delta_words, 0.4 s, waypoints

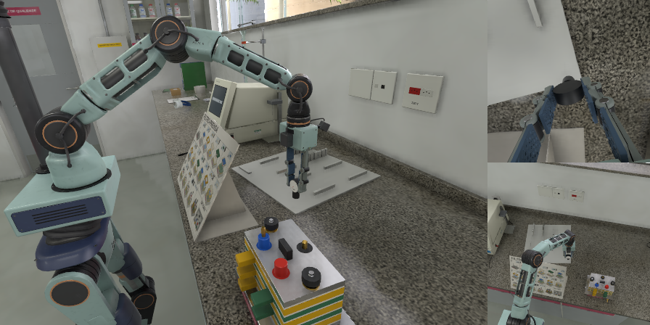R 135 395 718, -1 100 0, 50 1 -87, 40. Base. Camera 498, -3 41 91, 100 7 0

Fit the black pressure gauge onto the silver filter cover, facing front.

R left 8 up 67 near 131 cw 4 tipleft 1 close 10
